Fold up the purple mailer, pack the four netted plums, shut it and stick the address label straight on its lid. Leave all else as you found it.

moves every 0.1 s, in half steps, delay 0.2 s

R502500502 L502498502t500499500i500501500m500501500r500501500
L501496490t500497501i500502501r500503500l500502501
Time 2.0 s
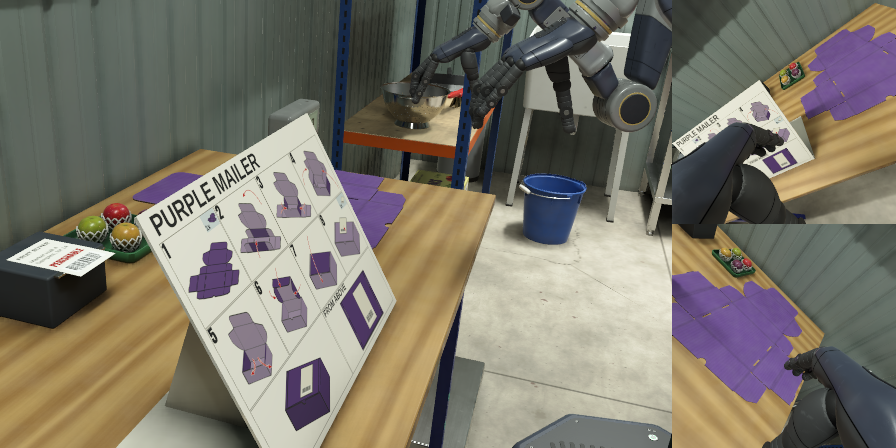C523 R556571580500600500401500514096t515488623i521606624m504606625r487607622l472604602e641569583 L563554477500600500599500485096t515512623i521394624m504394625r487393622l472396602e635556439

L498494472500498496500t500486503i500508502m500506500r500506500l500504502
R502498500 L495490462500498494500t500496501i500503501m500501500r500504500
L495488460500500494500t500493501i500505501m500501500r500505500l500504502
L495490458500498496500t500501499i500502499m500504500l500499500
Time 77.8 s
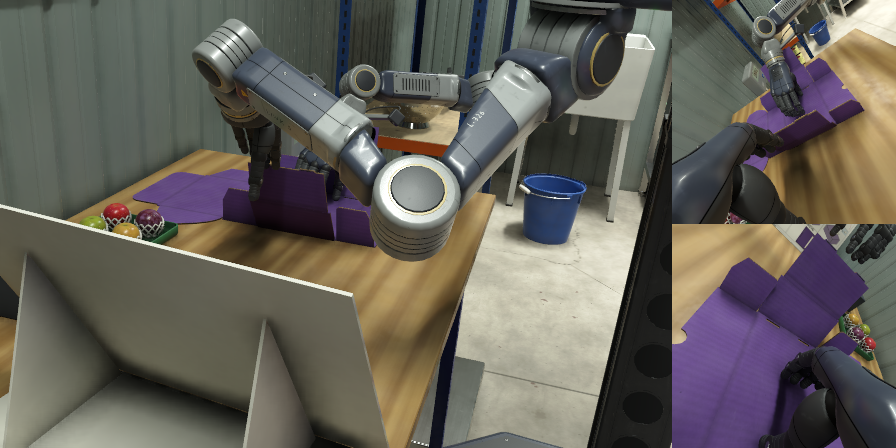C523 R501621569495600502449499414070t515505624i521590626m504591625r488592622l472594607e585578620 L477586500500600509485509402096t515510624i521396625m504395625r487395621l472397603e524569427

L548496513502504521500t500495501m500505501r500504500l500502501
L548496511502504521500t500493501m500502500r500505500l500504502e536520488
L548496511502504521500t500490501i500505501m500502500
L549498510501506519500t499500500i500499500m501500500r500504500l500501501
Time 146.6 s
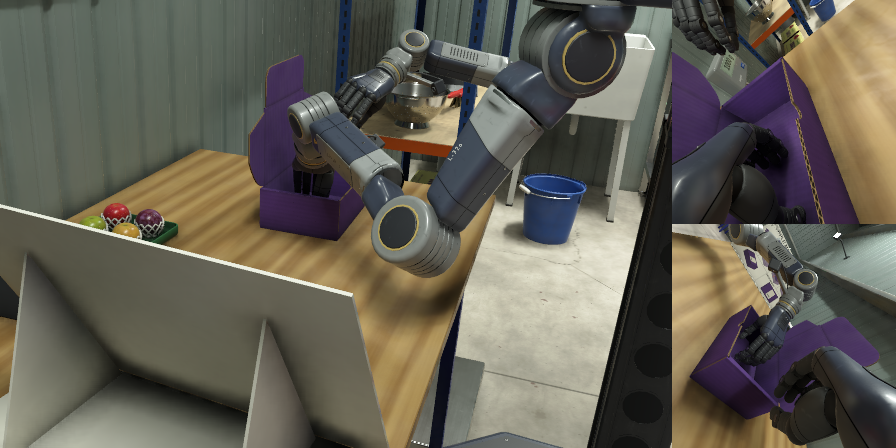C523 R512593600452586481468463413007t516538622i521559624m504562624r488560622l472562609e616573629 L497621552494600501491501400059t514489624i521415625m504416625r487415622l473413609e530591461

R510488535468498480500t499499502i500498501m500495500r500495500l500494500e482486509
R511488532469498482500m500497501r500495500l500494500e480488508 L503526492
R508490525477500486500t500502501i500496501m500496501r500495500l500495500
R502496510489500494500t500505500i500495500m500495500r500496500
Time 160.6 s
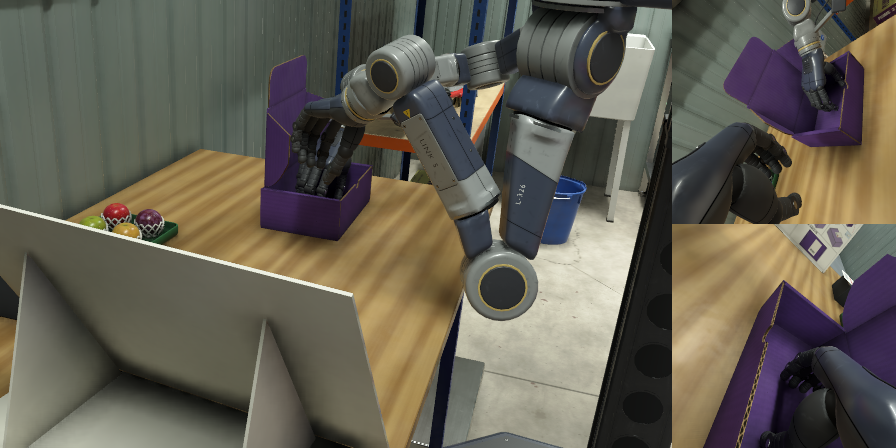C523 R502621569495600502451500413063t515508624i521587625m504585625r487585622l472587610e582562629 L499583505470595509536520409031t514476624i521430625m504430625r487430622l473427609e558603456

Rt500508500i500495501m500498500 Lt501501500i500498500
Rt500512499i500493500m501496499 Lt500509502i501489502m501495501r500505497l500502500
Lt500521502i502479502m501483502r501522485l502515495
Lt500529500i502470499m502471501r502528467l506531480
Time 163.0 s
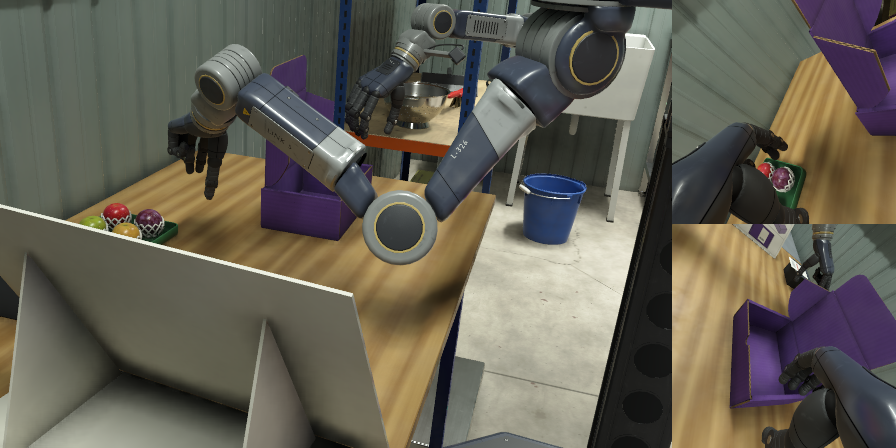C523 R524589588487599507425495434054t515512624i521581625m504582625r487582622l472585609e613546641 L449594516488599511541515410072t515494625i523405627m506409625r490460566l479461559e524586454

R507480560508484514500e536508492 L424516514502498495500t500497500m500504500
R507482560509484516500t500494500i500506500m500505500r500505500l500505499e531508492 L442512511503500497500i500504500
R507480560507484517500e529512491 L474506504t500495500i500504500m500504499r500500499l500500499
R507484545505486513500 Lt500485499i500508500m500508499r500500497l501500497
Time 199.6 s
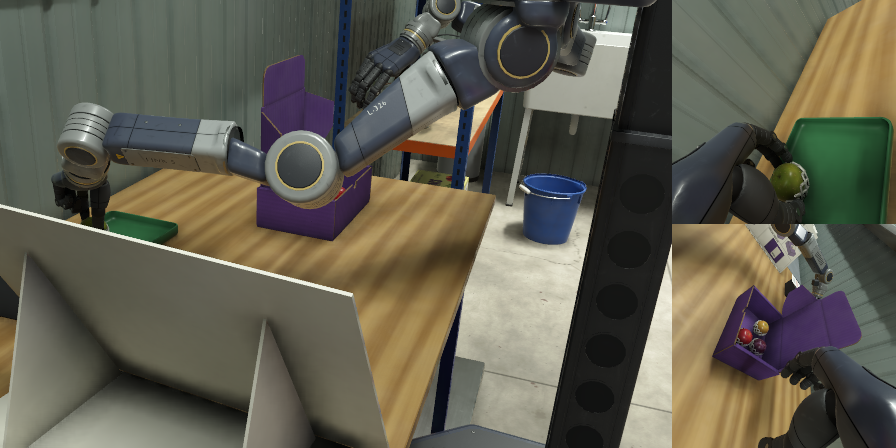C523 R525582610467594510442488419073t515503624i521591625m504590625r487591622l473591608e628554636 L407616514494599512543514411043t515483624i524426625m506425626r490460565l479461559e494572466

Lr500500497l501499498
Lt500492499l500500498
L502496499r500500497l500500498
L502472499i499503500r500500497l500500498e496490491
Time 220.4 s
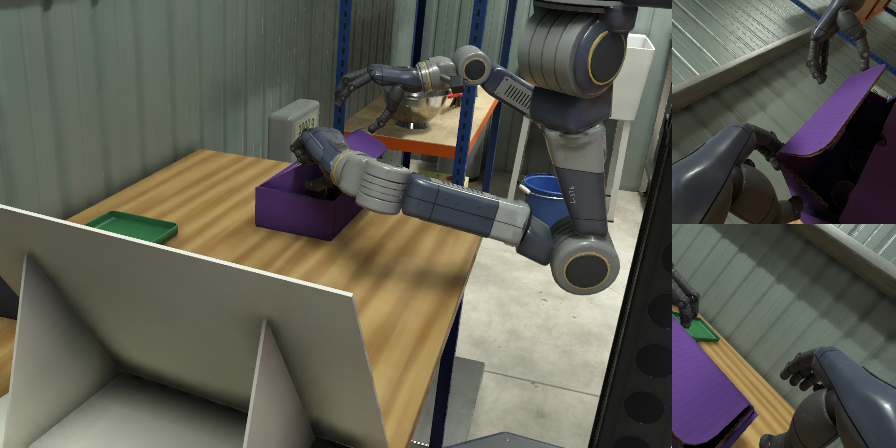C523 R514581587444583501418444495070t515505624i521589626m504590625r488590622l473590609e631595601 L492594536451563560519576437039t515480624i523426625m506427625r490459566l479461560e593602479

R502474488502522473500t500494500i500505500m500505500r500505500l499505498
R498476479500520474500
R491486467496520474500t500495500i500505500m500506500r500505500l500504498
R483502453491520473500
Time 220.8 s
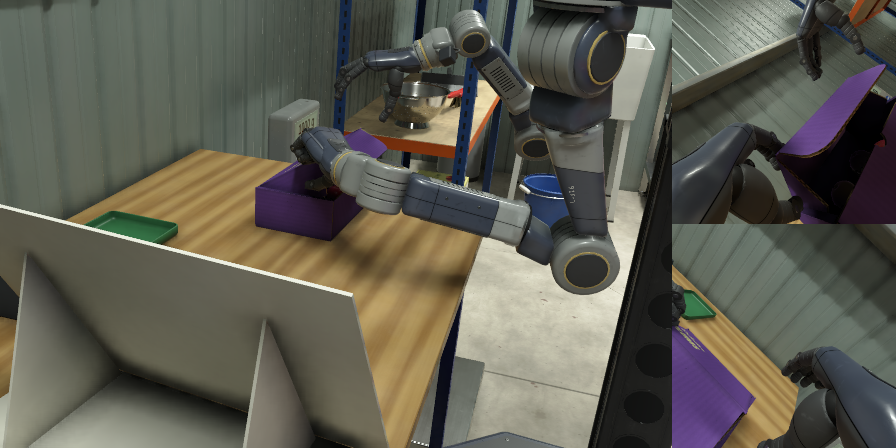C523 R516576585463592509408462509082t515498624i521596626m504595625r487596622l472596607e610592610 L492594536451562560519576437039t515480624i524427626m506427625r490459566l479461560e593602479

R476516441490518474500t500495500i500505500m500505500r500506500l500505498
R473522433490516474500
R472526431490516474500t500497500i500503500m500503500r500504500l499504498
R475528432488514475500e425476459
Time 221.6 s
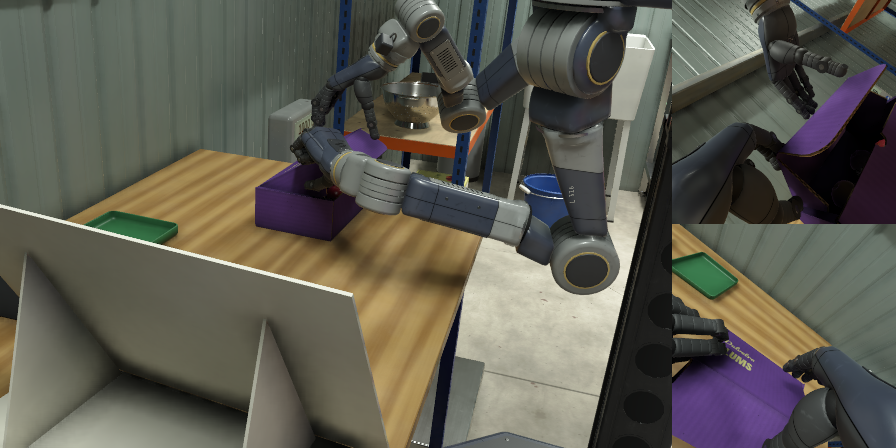C523 R508584561502600500406502535095t515492624i521601626m504602625r487603622l472602604e567579605 L492594536451562561519576437039t515480624i524426626m506427625r490459566l479461560e593602479

R501512491498500494500t501507501i500497500m500498500r500495500l500496502
R501512491498500494500t500497500i500501500r500500499
R501510493499500496500t500503499i500497499m500495500r500496500l500497501
R501510493499500496500t500497498i500498499m500495500r500496500l500498501
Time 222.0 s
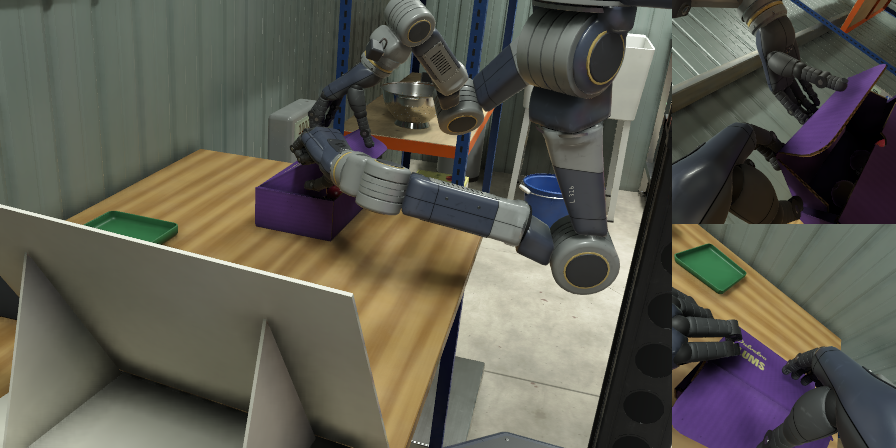C523 R507587559508600497407508536083t515500626i521597626m504599625r487597622l473596607e566579602 L492594536451562560519576437039t515480624i524426625m506427625r490459566l479461560e593602479

R500510494499500496500t500500499m500495500r500495500 L501498497502498499500t500503500i501500500m500497500
Rt500502499i500497500 L497496493507498495500
Rt500505501i500496501 L496494489510498492500t500505500i500496500m500495500
Rt500516501i500490501m500496500 L496492489510500492500
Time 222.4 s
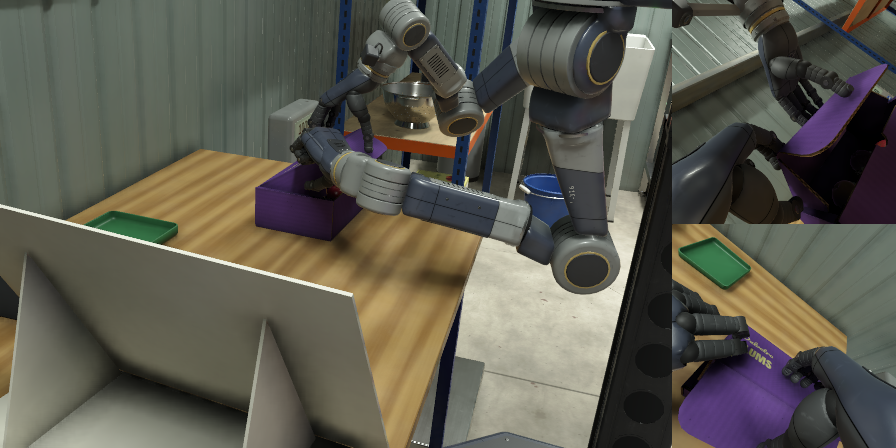C523 R507589557510599496407511536081t515498625i521595625m504593625r488593622l473594608e565580601 L492594536451562561520576438041t515481624i524426625m506425625r490459566l479461560e593602479

Rt501522500i500488500m500493500 L492492490510500492500t500506500i499493500m500495500
Rt501517500i500491500m500494500 L487492488510500487500
Rt500503500i500498500m500498500r500494500l500495502 L479490491506502487500t500500501i500499500m500500501
Rt500500499i500495500m500493500r500489500l500490502 L465486499496506489500m500501500
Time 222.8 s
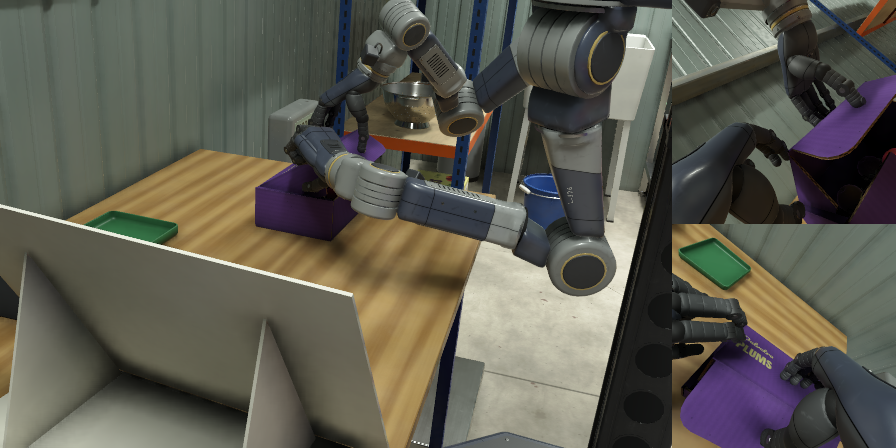C523 R507589557510599496407511536058t515514625i521586626m504589625r488593622l472594607e565579601 L490593533455561565526579444052t515487624i524420625m506420625r490459566l479461560e591603479

Rr500486500l500487501 L455484507489512489500t500498500i500501500
Rt500500499 L454484508487514490500t501492499i500503500m500503499l500500499
Ri500497500m500496500r500494500l500495499 L456486509486512493500t500498500i500502500m500502500l501500500e392490429
R504500499m500496500r500496500l500497500 L457486511486512493500t500496500i500505500m500505500l501500500e393478437
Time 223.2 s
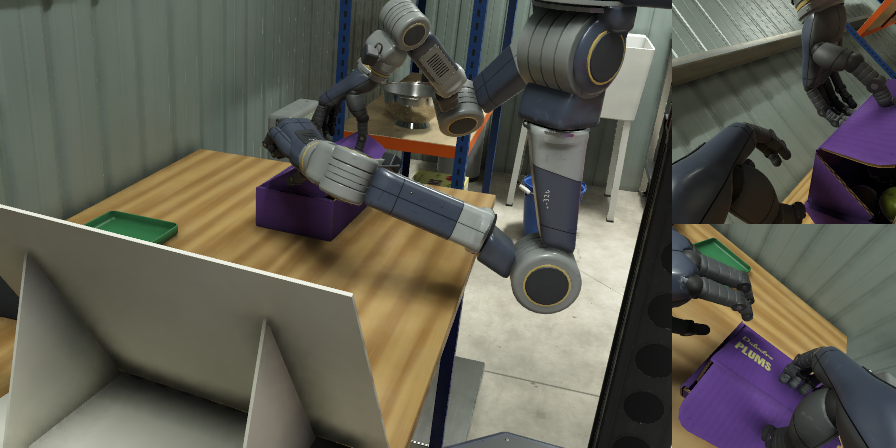C523 R507589557510599496407511536054t516514625i521582626m504584626r488580622l473581609e565579601 L482590534465567565529574440051t515486625i524420625m506420625r490459566l479461560e577605469

Rt499500500 L458490513486516493500t500497500i500505500m500505500
Rm500496500r500498500l500498500 L461496522486524493500t500496500i500505500m500505500
Ri500498500r500498500l500498500 L467506531487528494500t500496500i500504500m500504500
L479518539491532499500t500494499i500503499m500503499
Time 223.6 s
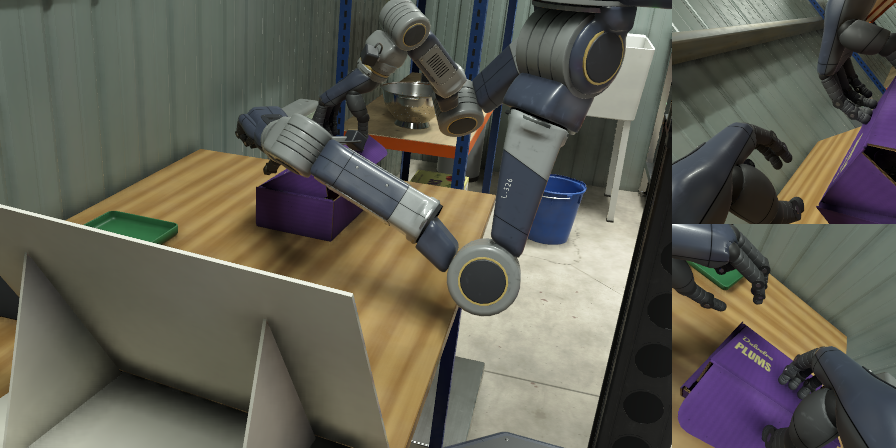C523 R507589557510599497407511536052t515514624i521580626m503583626r488575622l473578609e565579601 L473589536477576561525565429040t515480624i524426625m506426625r490459566l479461559e553601455

Rm501496500 L489528543494536500500t500499500i500501500m500501500
L496532545496536500500t500496500i500502500m500502500
Rl500499500 L499534546498536501500t500501501i500500501m500500501
Rt500501500i500499499r500499500 L500534548498536501500t500496499i500502500m500502500
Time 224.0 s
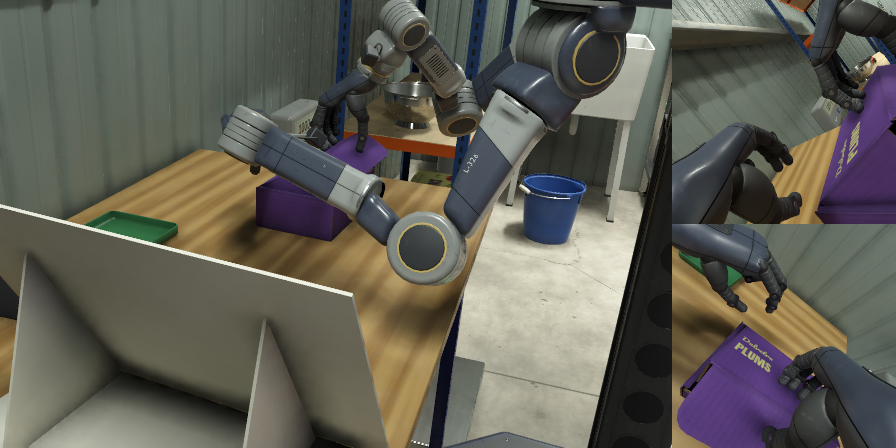C523 R507589557510599497407511536052t515514624i521579626m504582626r488574622l473576609e565580601 L469593544492580559510560420032t515476624i524429625m506429625r490459566l479461559e534592454

Rm500497499 L500536548498538501500t500501500i500501500m500501500
L500538548498536501500
L505538545498530501500
L516538539498520501500i500499500
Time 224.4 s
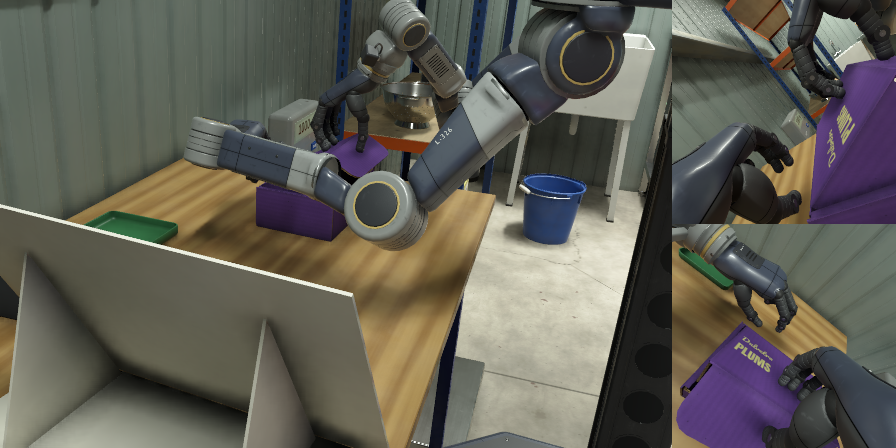C523 R507589557510599497407511536050t515514624i521578625m504581626r488573622l473575609e565579601 L469602556511581557484559421029t515474624i524431625m506430625r490459566l479461559e521583463

L523540532498508501500m500499500
L526540526498502501500
L523534521
Rt500497500i500505501m500502500r500504500l500502501 L515516509
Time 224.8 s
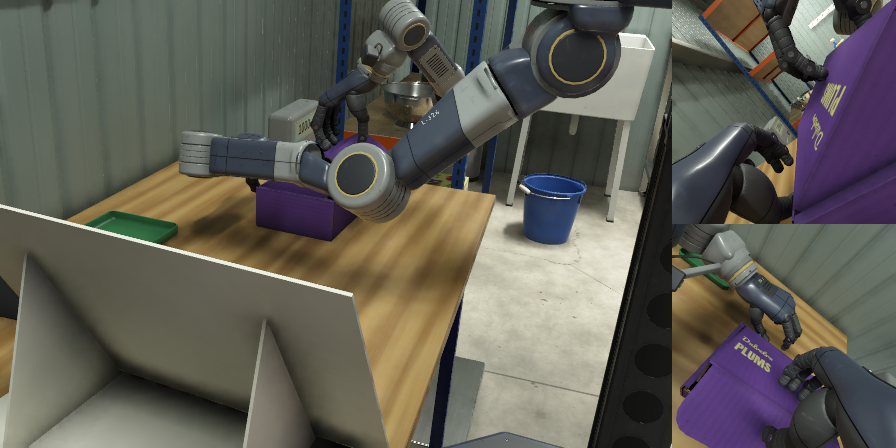C523 R507589557510599496407511536050t515514624i521578625m504580625r488573622l473575609e565580601 L472611564518582555474558423031t515476624i524430625m506430625r490459566l479461559e515578474

Rt500501500i500500501m500498500r500499500 L505504502
Rt500501500r500499500l500499500
Rt500490500i500511500m500511500r500518500l500517498 Lt500501500
R502502499501500504500t500493500i500507500m500508500r500515500l499515499
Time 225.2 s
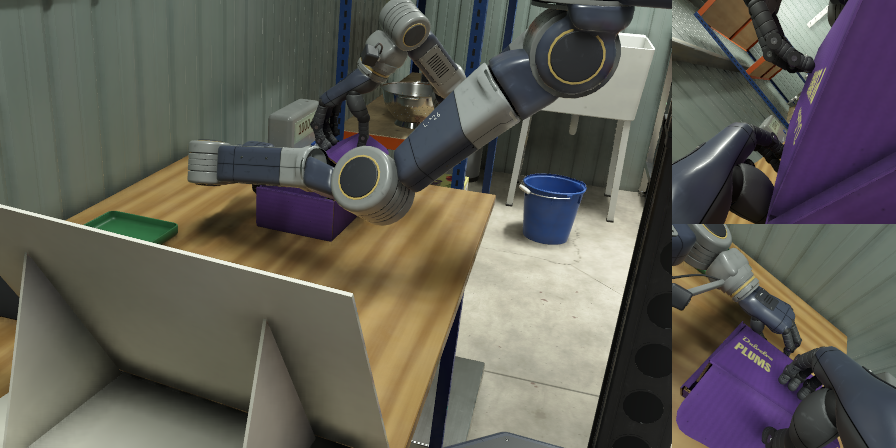C523 R507589557510599496407511536052t515513624i521580626m504580625r488574622l473577610e565580601 L474614566518582554473557422031t515476624i524430625m506430625r490459566l479461559e517580476

R502506499506500515500t500494500i500506499r500512500l500511499
R501508502510500524500t501500500i500499499m500499500r500500499l500499500
R503510501509500529500t500501500
R502510499509500529500t500501500m500499500r500495500l500495500
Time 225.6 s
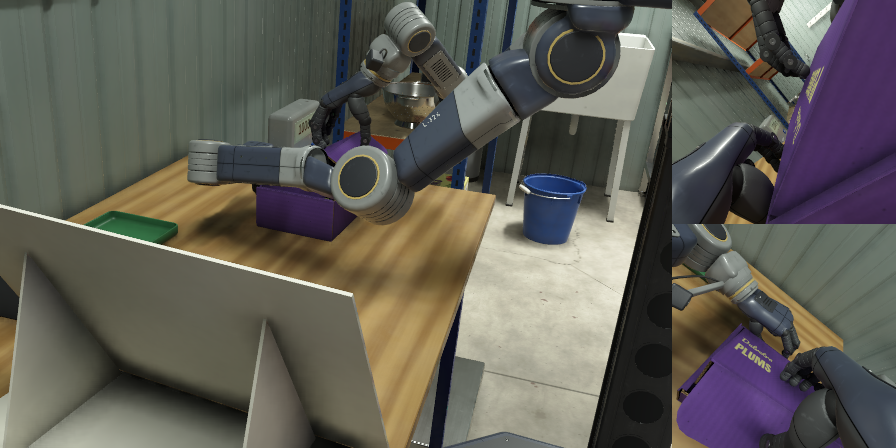C523 R507590557503600499407503536067t515506624i521587626m504588625r488589622l472591609e567581601 L474614566518582554473557422032t515477624i524430625m506430625r490459566l479461559e517579476

R500508500510500526500t500508500i500496500m500499500r500495500l500494500e530516510
R498508501510500524500t500509500l500496500e526510511
R496506501508500520500m500498500r500497500l500498500
R496506501508500520500t501508500i500497500m500497500r500497500l500498500
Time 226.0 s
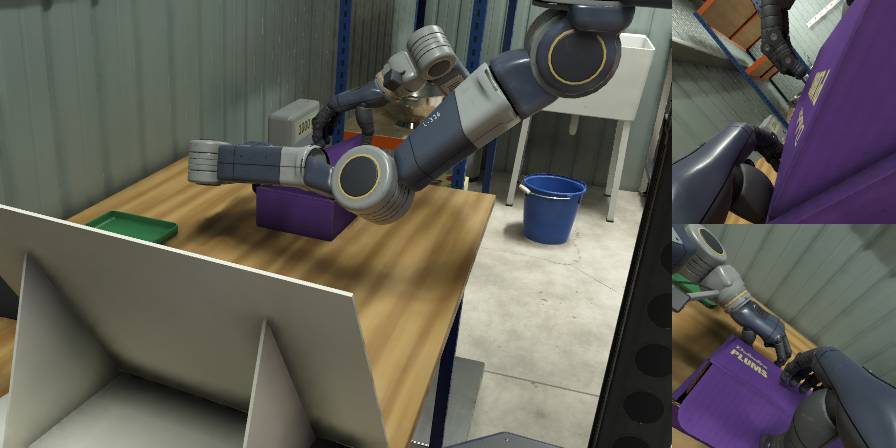C523 R506592558483598507408482535063t515507624i521584625m504587625r488583621l473584609e574585603 L474614566518582554473557422032t515477624i524430625m506430625r490459566l479461559e517579476

R496506501508500520500t501508500
R499510503507500519500
R506520500507500517500
R511526496
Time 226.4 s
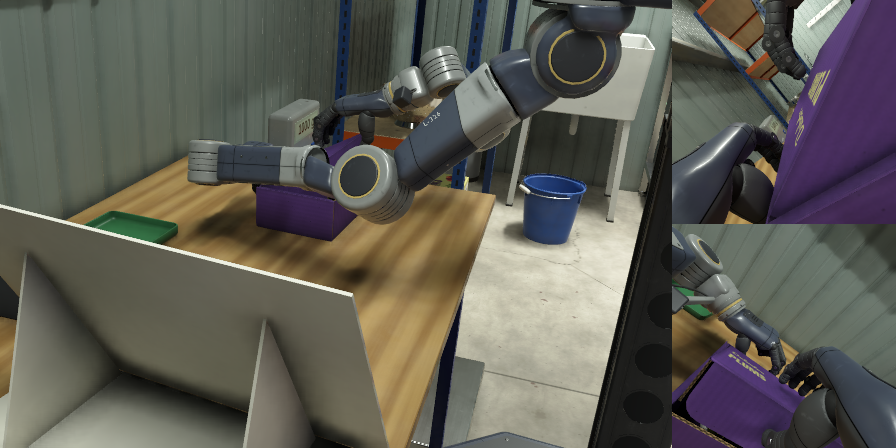C523 R505593558470595512411468534057t514511624i521581625m504584625r488580621l473582609e579588604 L474614566519582554473557422032t515477624i524430625m506430625r490459566l479461559e517579476

R513528495499500496500
R510524498495500487500t501507500i500496500m500496500r500496500l500496500
R506514500 Lt500499500
Rt500505499
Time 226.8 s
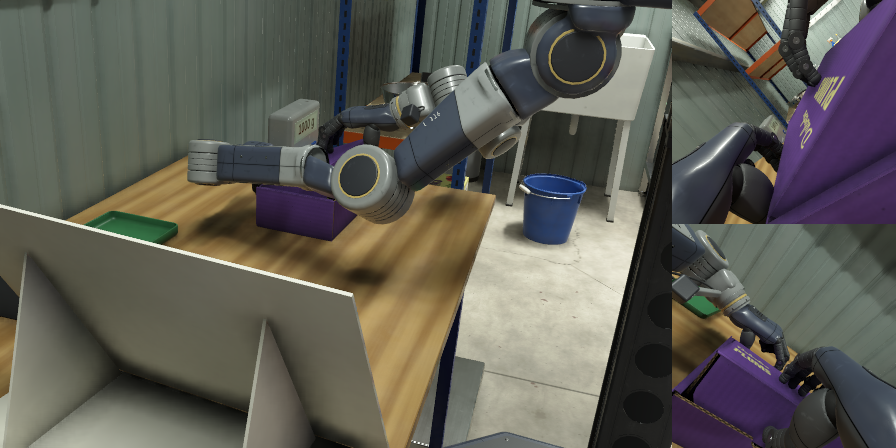C523 R507598557466593513413464533054t515514624i521582625m504584625r488580621l473582609e585591604 L474614566519582554473557422032t515477624i524430625m506430625r490459566l479461559e516579476

Rr500499500
hold
Rt500503500i500498500m500498500 Lt501500501
R506506498t500500501i500499500m500499500
R507508497t500499500i500501500m500501500r500501500l500501500
R509510496t500497500i500503500m500503500r500503500l500503500
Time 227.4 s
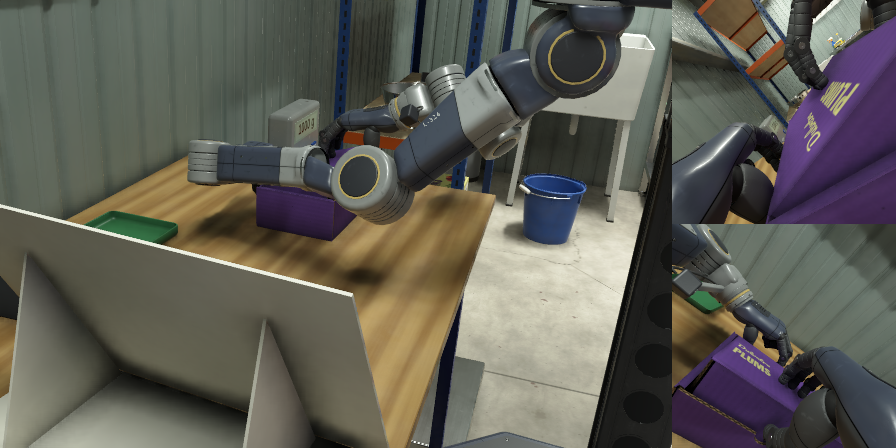C523 R507599557468594512412466533051t515516624i521580625m504583626r488577622l473578609e585591603 L474614566518582554473557422032t515476624i524430625m506430625r490459566l479461559e517579476

R509510496500500500500t500499500i500501500m500501500r500501500l500501500
R510508498t500498500i500501500m500501500r500501500l500502500 Lt500500499
R510508498t500492500i500505500m500505500r500509500l500508500
R509508496i500506500m500506500r500511500l500511500
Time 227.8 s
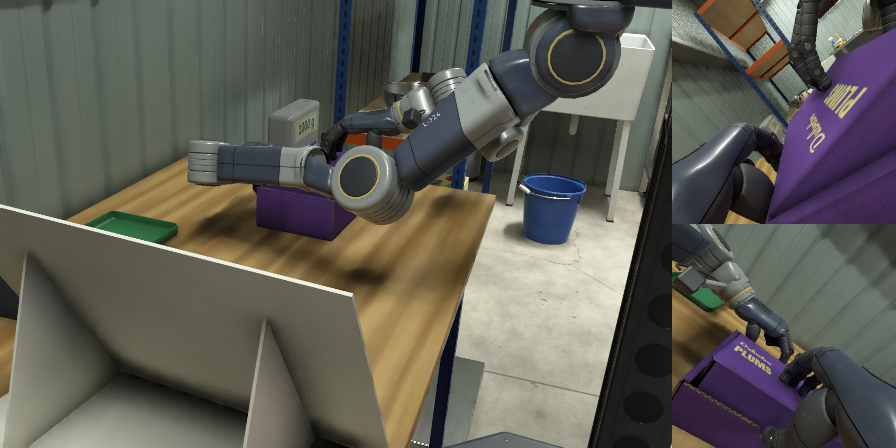C523 R508600557468594512412466533056t515514624i521583625m504586626r488580622l473580609e587592603 L474614566519582554473557422032t515476625i524430625m506430625r490459566l479461559e517579476

R511514496500502500500t500493500i500506500m500506499r500510500l500506500e505500502
R511526496t500495500i500505500m500505499l500503500
R510534498499500498500r500501500l500503499
R506532500m500502500
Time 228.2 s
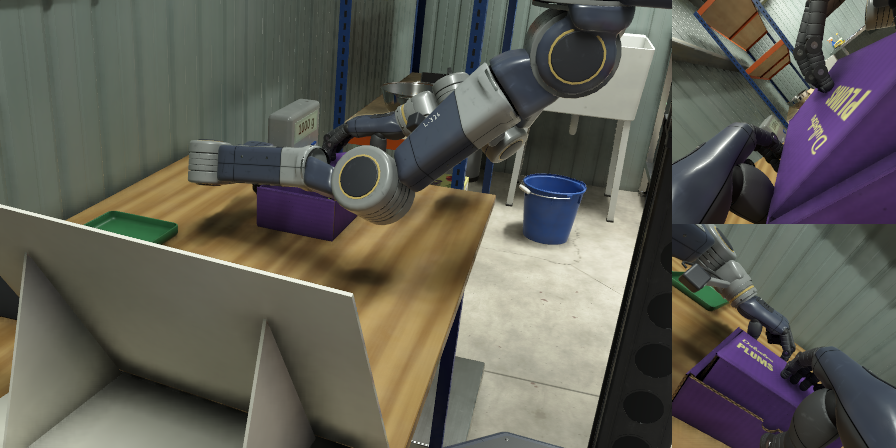C523 R510602556467594513413465533070t514506624i521590625m504593625r488590622l473590609e588592603 L474614566518582554473557422032t515476624i524430625m506430625r490459566l479461559e517579476

R503526501
Rm500500501 Lt500501500
R502504499i499499501m500499501
Ri499499500m500498501
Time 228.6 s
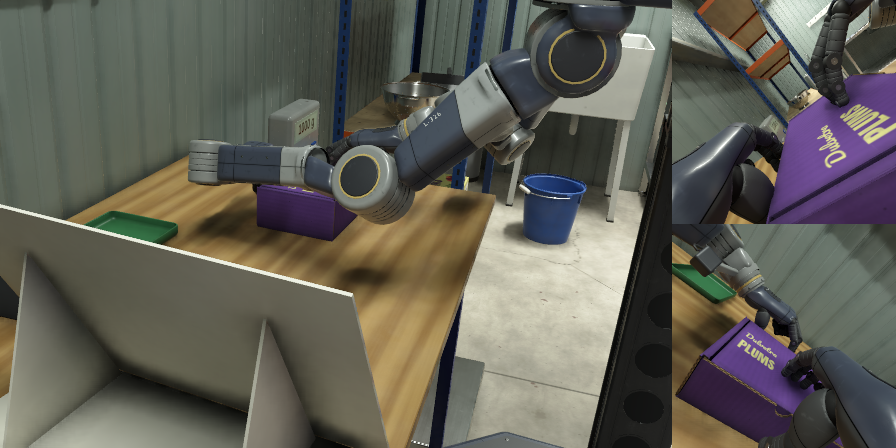C523 R511608555467594512412465533076t514503625i521593625m504596625r488591622l473592608e592593604 L474614566518582554473557422032t515476624i524430625m506430625r490459566l479461559e517579476

Ri500498500
R501492502i500498500m500497501 L496492495
R501466502m500496501 L477470486
R499444509501494497500t501502500i500496500m500495500r500498500l500499500 L462448470e474468489
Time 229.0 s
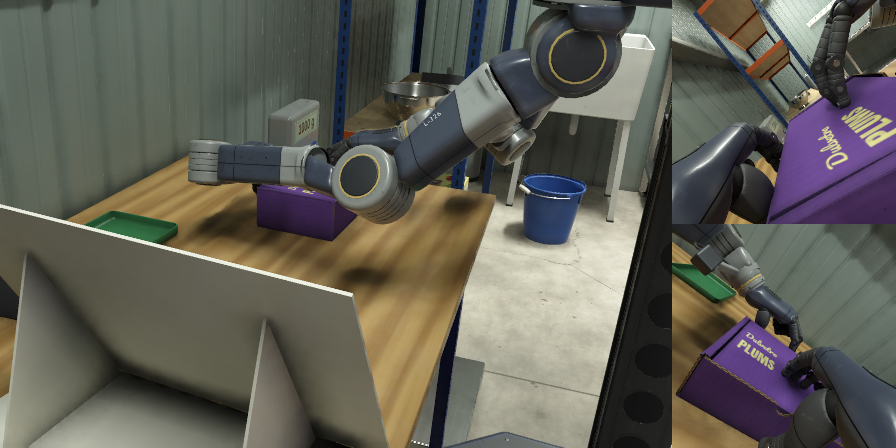C523 R511608555467594512413465533076t514503624i521593625m504596625r488591622l473592608e592594603 L474614566518582554473557422032t515477624i524430625m506430625r490459566l479461559e517579476

R501446523505480496500i500497500m500496500 L464430452e474468472
R500458539509470494500t501507500i500497500m500499499r500496500l499498501 L468426435500498500500
R500470548510466494500t500501500m500499500r500499500 L472434425502492499500t500499500
R500478549510464494500t500504500i500496500m500495500r500496500l499499500e537454569 L470448415502486499500t500498500i500501500m500501500
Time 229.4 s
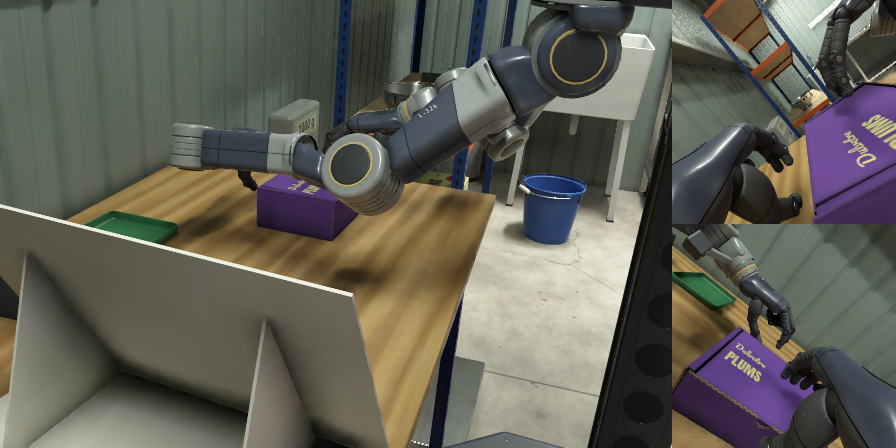C523 R511599558469594512410467527071t515504624i521589625m504590626r488590622l474589609e590591606 L467604560518582554474557422033t515477624i524430625m506430625r490459566l479461559e512574472

R500480549509464494500e539448570 L471468406504478500500t500494499i500503499m500503499r500500499l500500499
R500482548509464494500t500504500i500496500m500495500r500495500l500497500 L470482400506472500500t500499500i500501500m500501500r500501500l499500500
R500482548510464492500t500504500m500499500 L472490397506470500500
R500482548510464492500t500513499i500493500m500497499r500496500l500496500 L472488399504470500500t500501500e536520445
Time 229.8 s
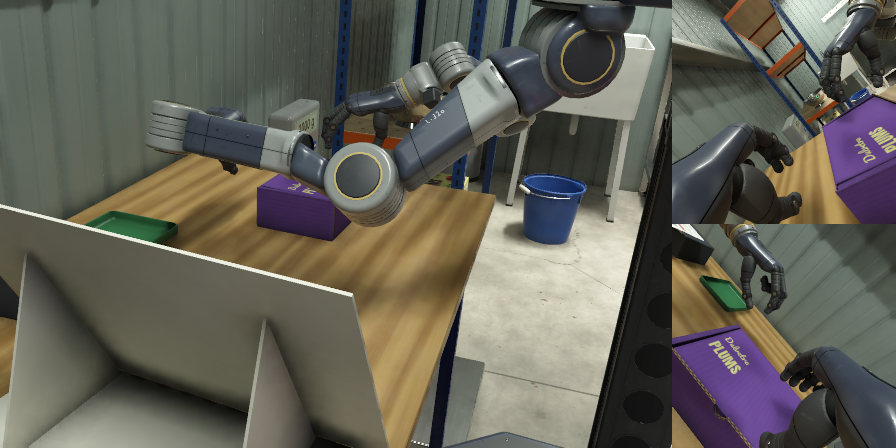C523 R511594569470595511405470499062t515508625i521585625m504586626r488586622l473587610e597582621 L460593542512581557482559421029t515475624i524431625m506431625r490459565l479461559e514576460

R500482548508464493500t500503500i500496500m500495500r500497500 L472488399504470500500t500501500e536514449
R500482548508464493500t500509499i500494499m500495499r500495500l500496500 L472490399504470500500t500499500l501500500e535514458
R500482548509464494500t500499500i500498500m500499500r500498500l500500499 L472490399504470500500t500495499i499503499m500502499r500499499l501500499e533514465
R499484546507464495500t500502500i500496500m500495500r500495500l500497500 L470490400504468500500t500499500i500501500m500501500r500500501l501500500e530510468
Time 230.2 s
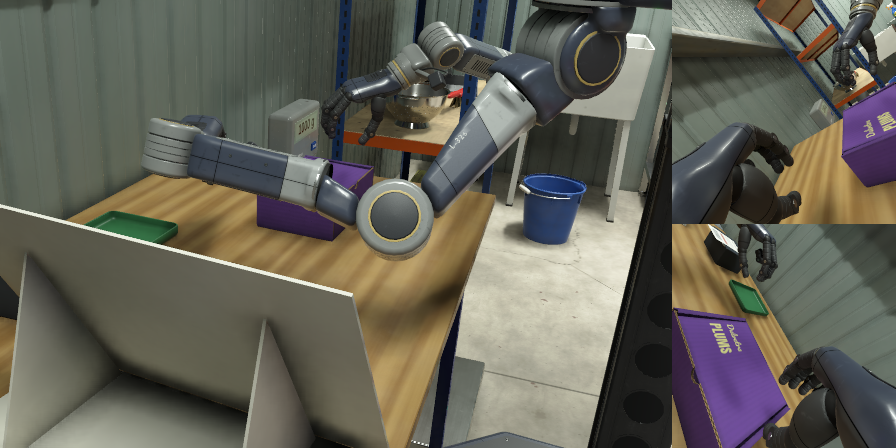C523 R510590579473596510407477471048t515517624i521579626m504582625r488581622l473583610e605567633 L453590519498578562501562421029t515474624i524431625m506431625r490460566l478461559e523581447

R497486542504468494500l500496500 L473490401506468500500t500496500i500502500m500502500r500500499l500500499e530510473
R498488538504472494500t500503500i500495500r500495500l500495500 L476492404507468501500t500503501i500499501m500500501r500500501l500500501e530512477
R497492531501476497500t500503500m500495500r500496500l500496500 L481498415507466501500
R500496526499480496500t500503500i500495500m500495500r500495500l500496500 L485502426508464503500
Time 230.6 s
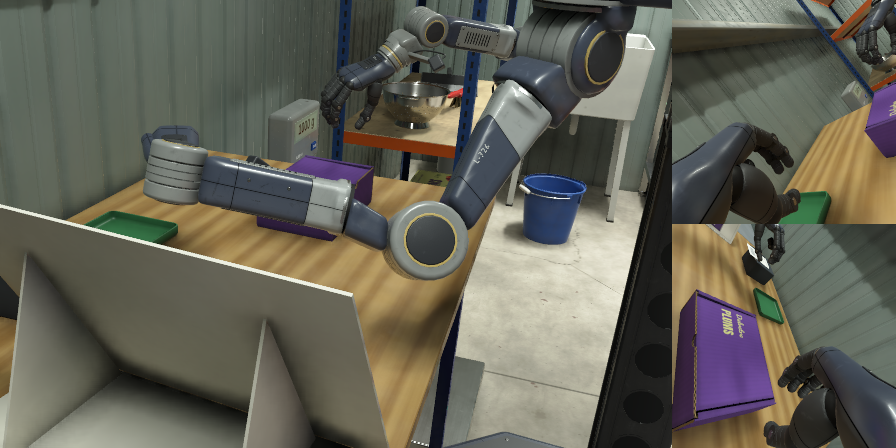C523 R509586589475596508417483447042t515519624i521575625m504577625r488576622l473579609e609553640 L446588497483576563519565427025t515472624i524432625m506432625r491460566l479461559e531584440

R498498522499482496500t500503500m500495500r500496500l500495500 L492504438509464505500t500501500
R497498520499484498500t500503500i500495500m500495500r500495500 L496508448510464504500i500501500
R499500518497486499500t500504500i500496500m500495500r500496500l500496500 L498510453510464504500
R498500516495486498500i500495500m500495500r500495500l500495500 L500512457511464506500
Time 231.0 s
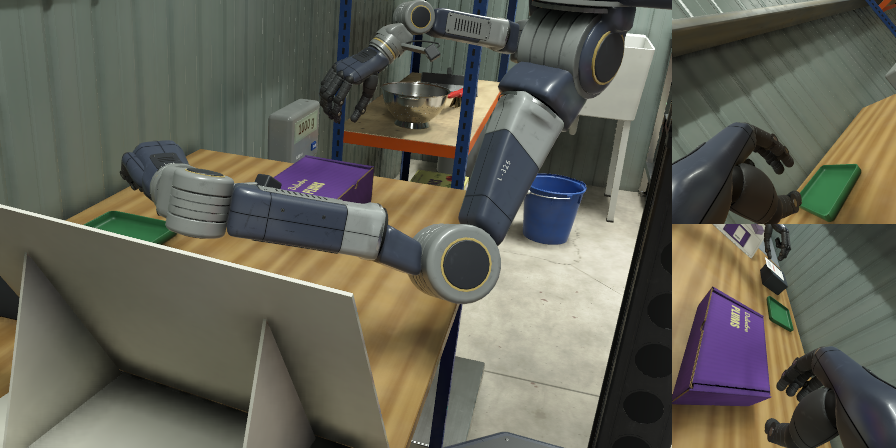C523 R508585596476597504426485434034t515522624i521570625m504571625r488571622l473574609e609551640 L442589480464571560536570438028t515474624i523431626m506432625r491460566l479461560e540590439

R498502516495488498500t500504500i500496500m500495500r500496500 L501514461511464506500
R498502516496490500500t500504500i500495500m500495500r500495500l500495500 L501514465511466506500
R499502513496490500500t500504500i500496500m500495500r500495500l500495500 L502514467511466506500
R498502512495490498500t500509500i500495500m500495500r500495500l500495500 L504514466511464506500
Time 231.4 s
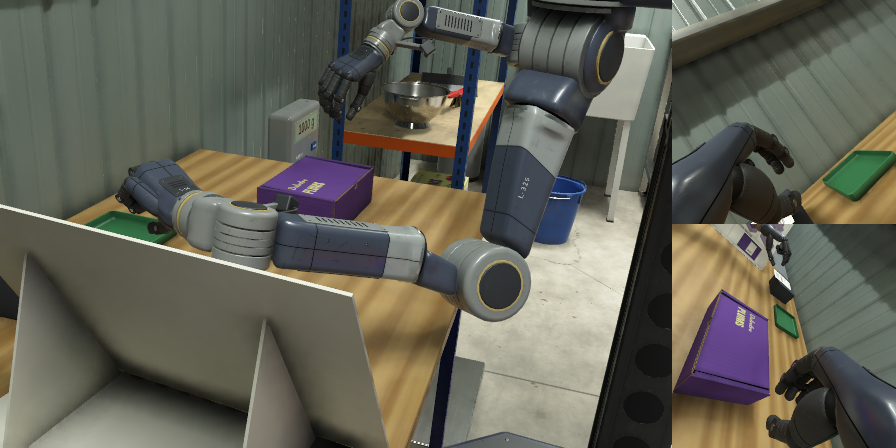C523 R507585599477597499433484427024t515526624i521564625m504565625r488565622l473568609e608553640 L441591470446565554548576456027t515474624i523432626m506432625r491460566l479461560e551597445

R497502514495490498500t499504500i500496500m500496500r500496500l500495500 L504514466511464506500
R497502514496490500500t499504500i500495500m500495500r500495500l500495500e487500499 L503516469511464506500
R497502514496490500500t500504500i500495500m500495500r500495500l500495500e487498499 L503516469511464506500
R498502512496490500500i500495500m500495500r500494500l500495500 L502512473509470505500
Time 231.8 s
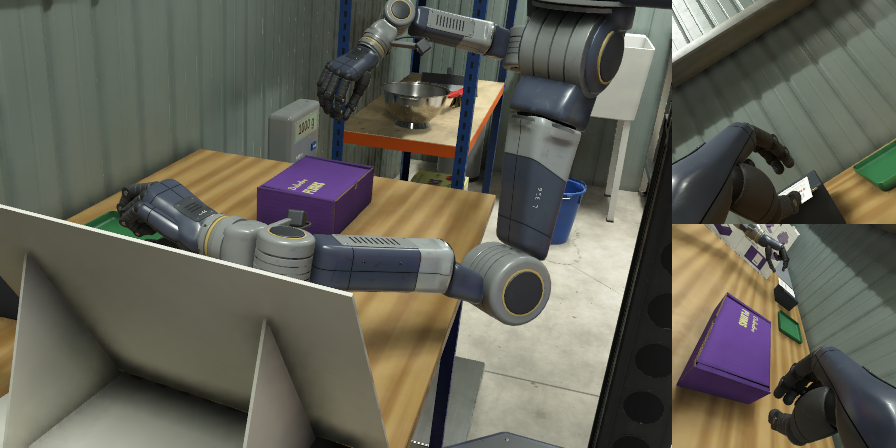C523 R507586602479597493439481423011t515533624i521559625m504559625r488559622l473562609e606555639 L440594462430558542553582477027t515474624i523432626m506432625r491460566l479461560e560602454

Rt500505500i500494500m500495500r500495500l500495500
Rt500505500l500496500 L500500496
Rt500505500 L502500499500500500500
R502498499i500498499
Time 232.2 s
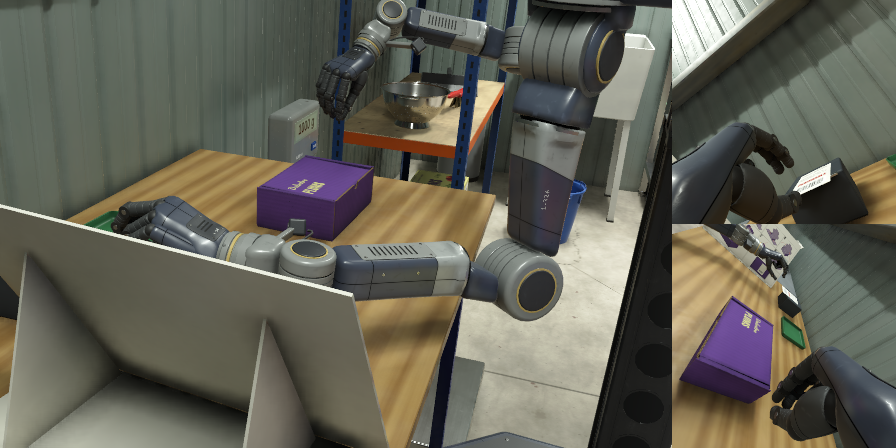C523 R506586605479597489444479420001t515537624i521553626m504553625r488553622l473556609e604555639 L440597456421553530553584493027t515474624i523432626m506432625r491460566l479461560e566604460

Rt501513495i500492497m500496498
Rt502520491i499488495m500494497
Rt501513495i499492497m500497498 L502498499
Rt501502499i499497498m500499500 L503498501
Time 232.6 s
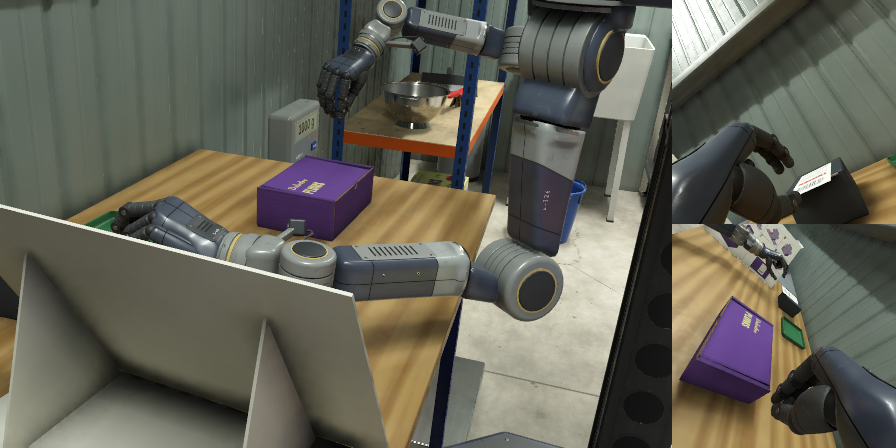C523 R506586604479597489444479420000t515541624i521551626m504550625r488551622l473553609e604555639 L440597456421553530553584493027t515474624i523432626m506432625r491460566l479461560e566604460

Rt501501500i500497499m500500501
Rt501501499
Rm500499500
Ri500497499
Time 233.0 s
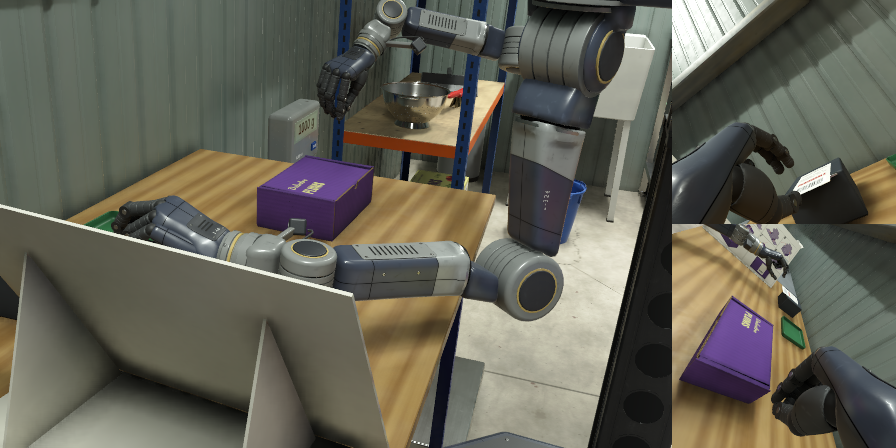C523 R506586605479597489444479420000t515542624i521552626m504550625r488551622l473553609e604555639 L440597456421553530553584493027t515474624i523432626m506432625r491460566l479461560e566604460

Rm500500499 L500500500
L488516503
L473534509
L465536510
L467528509
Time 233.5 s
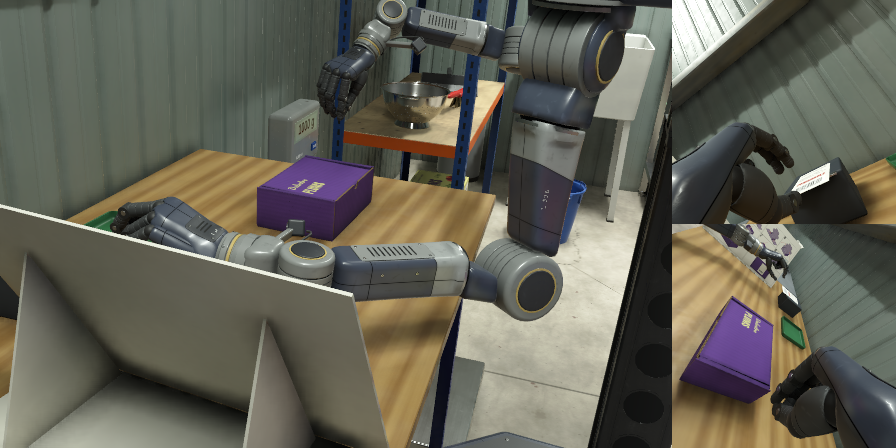C523 R506586605479597489444479420000t515541623i521551626m504549625r488551622l473553609e604555639 L439598457421553530553584493027t515474624i523432626m506432625r491460566l479461560e565604460

L471514509e476494484
L475504508
L476500505
L475500508
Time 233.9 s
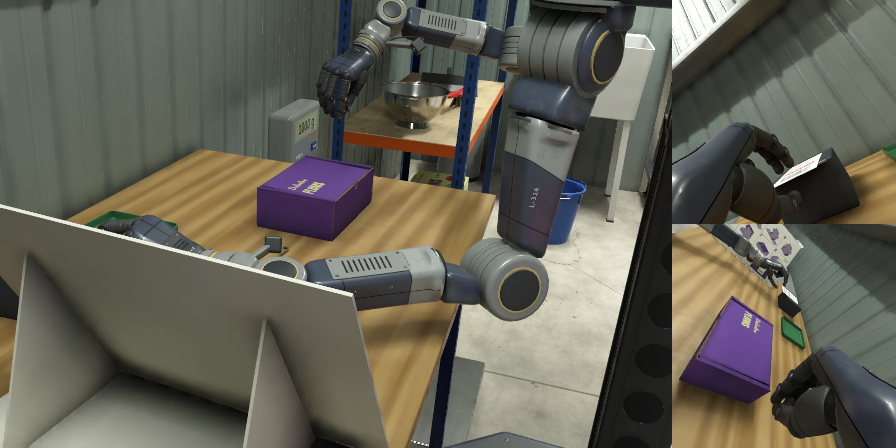C523 R506586605479597489444479420000t515541623i521551626m504550625r488551622l473553609e604555639 L432605459421553530553584493027t515474624i523432626m506432625r491460566l479461560e560603457

Rt501503500i499497499 L484500504
L496498501
hold
L503498501t500498500i500504500m500503500
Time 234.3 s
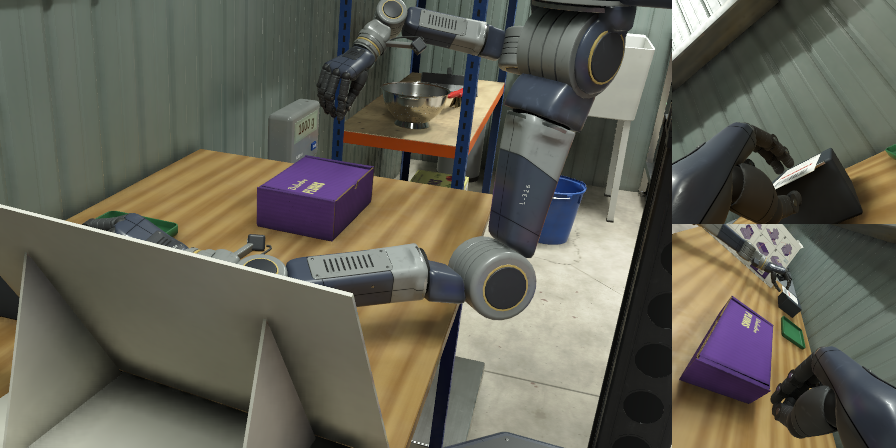C523 R506586605479597489444479420000t515541624i521551626m504550625r488551622l473553609e604555639 L426605460421553530553584493027t515474624i523432626m506432625r491460566l479461560e555602455

Lt500495500i500506500m500505500
Ri500497499 Li500506500m500505500
Lt500495500i500506500m500506500
Lt500496500i500506500m500505500
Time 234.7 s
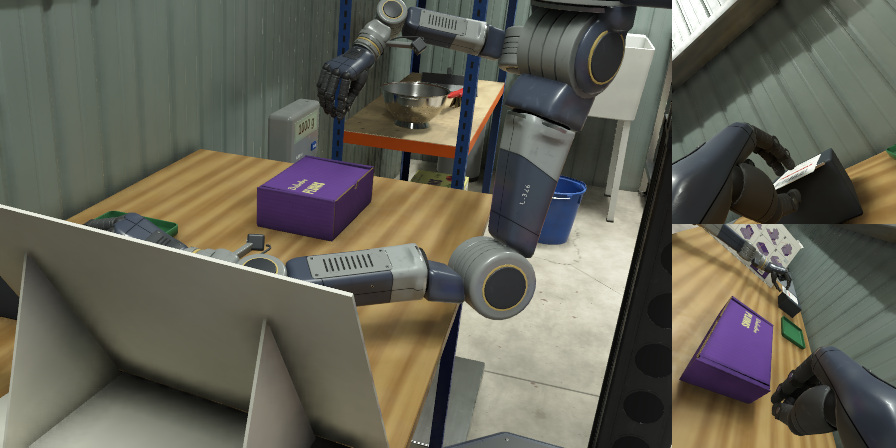C523 R506586604479597489444479420000t515541624i521551626m504550625r488551622l473553609e604555639 L426605461421553530553584493020t515471624i523437626m506436626r491460566l479461560e555602456

Lt500496500i500506500m500506500
Rt500503499 Lt500496500i500507500m500506500
Lt500496500i500507500m500506500
Lt500495500m500506499
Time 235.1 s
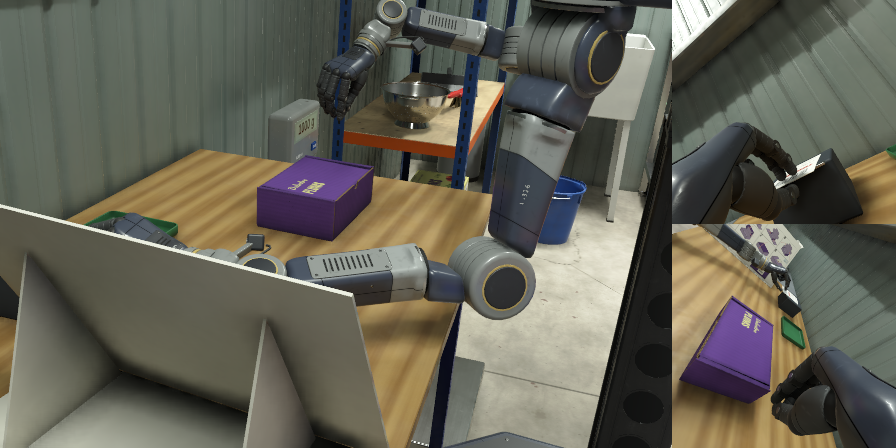C523 R506586604479597489444479420000t515541624i521551626m504550625r488551622l473553609e604555639 L426605461421553530553584493008t515466624i524444626m506442626r491460566l479461560e555602456

Lt500495500
Lt500496499i499504499
Lt501491496i499506497m499505497r499500498l500500498
Lt501486494i498508497m499507496r500500497
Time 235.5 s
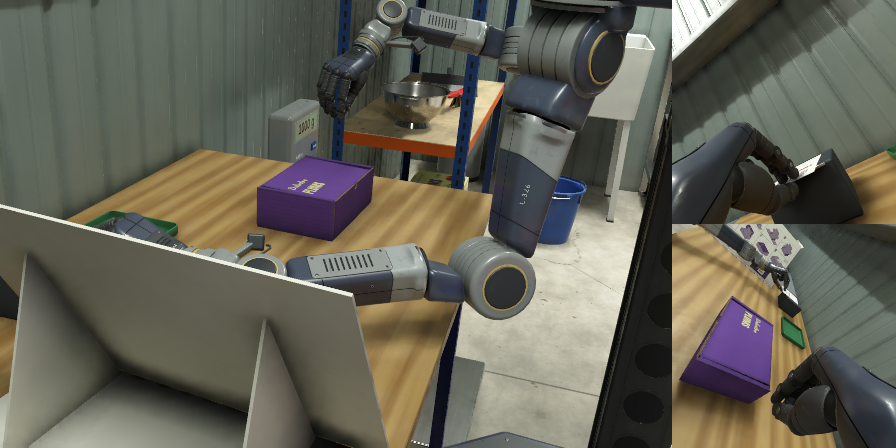C523 R506586604479597489444479420000t514542624i521551626m504550625r488551622l473553609e604555639 L426605461421553530553584493002t515464625i524449626m506446626r491460566l479461560e555602456

Lr500500497l501500497
Lt502485495i498505498r500500497
Lr500500497l501499497
Lr500500497
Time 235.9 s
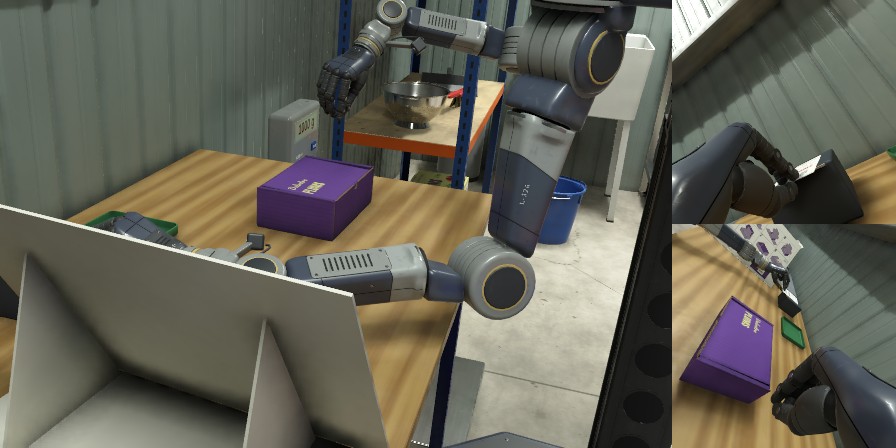C523 R506586605479597489444479420000t514542624i521551626m504550625r488551622l473553609e604555639 L426605461421553530553584493000t515463624i523451625m506447625r490460563l479461557e555602455

L502500499500500500500r500500497l500500498
L500492500i499505498r500500497l500500498
L496480500
L492470501r500499498l500499498
